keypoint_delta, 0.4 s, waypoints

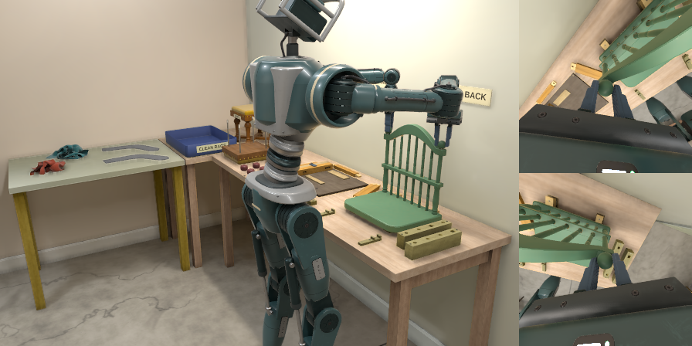R 643 447 1647, 0 100 0, 85 0 -52, 26. L 516 445 1894, -1 100 0, -51 -1 -86, 26. Base. Camera 765, -1 31 95, 100 3 0

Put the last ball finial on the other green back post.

R501501501533500496460500502 L499500499504500538499500465 B500500500
